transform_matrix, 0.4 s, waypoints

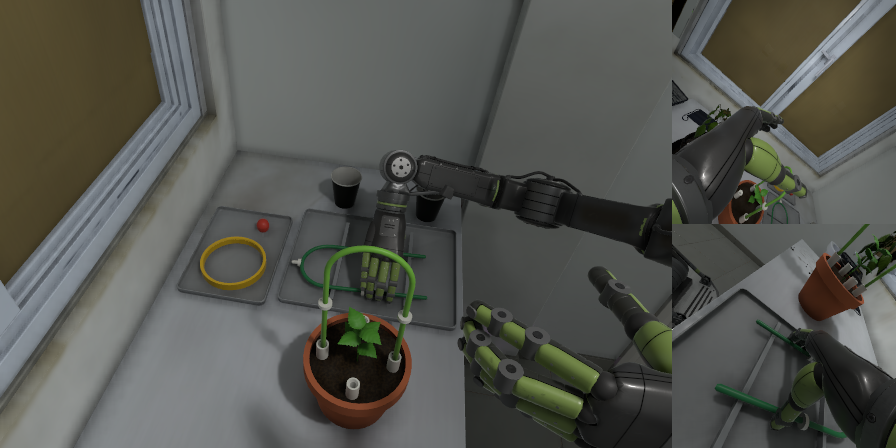R 432 -471 13, 1 0 -100, 32 95 0, 96, tips 1 -16 119, 24 113 118, 3 112 120, -15 115 116, -29 119 90. L 471 -39 497, 25 -96 -10, -97 -25 -5, 96, tips 15 12 123, 21 -106 124, 4 -106 125, -13 -107 122, -28 -104 102. Base. Camera 671 154 781, -14 -71 -69, -99 15 4
right matrix: -0.946 0.323 0.005 0.432 0.323 0.946 0.003 -0.471 -0.004 0.004 -1.000 0.013; gripper: 0.096; thumb: 0.001 -0.016 0.119; index: 0.024 0.113 0.118; middle: 0.003 0.112 0.120; ring: -0.015 0.115 0.116; little: -0.029 0.119 0.090
left matrix: -0.024 -0.967 0.254 0.471 -0.114 -0.250 -0.961 -0.039 0.993 -0.052 -0.104 0.497; gripper: 0.096; thumb: 0.015 0.012 0.123; index: 0.021 -0.106 0.124; middle: 0.004 -0.106 0.125; ring: -0.013 -0.107 0.122; little: -0.028 -0.104 0.102
base: 0.000 0.000 0.000

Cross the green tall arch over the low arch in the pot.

right matrix: -0.949 0.316 0.006 0.432 0.316 0.949 0.003 -0.470 -0.005 0.005 -1.000 0.012; thumb: -0.002 0.004 0.124; index: 0.025 0.105 0.121; middle: 0.002 0.107 0.122; ring: -0.016 0.108 0.118; little: -0.028 0.119 0.090
left matrix: -0.025 -0.967 0.254 0.472 -0.113 -0.250 -0.962 -0.040 0.993 -0.053 -0.103 0.496
